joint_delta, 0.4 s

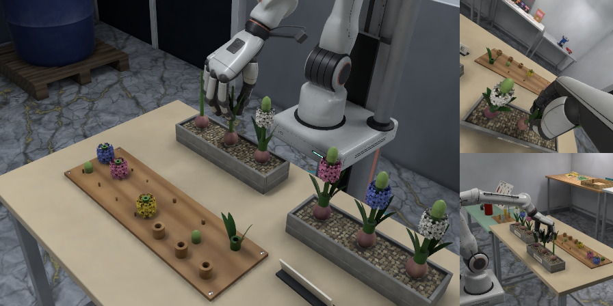R joints -7 -23 126 -25 48 7, 498 48 151, -1 0 -100, 100 -9 -1, 12, tips 21 50 176, 30 82 178, 6 84 178, -18 78 173, -40 81 155. Torso joints 339. Base. Camera 1207 818 764, -55 -60 -58, -75 66 3

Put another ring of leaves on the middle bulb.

R500511543502437538488t501507498i499496499m500497499r500501500l500500500 B500500500
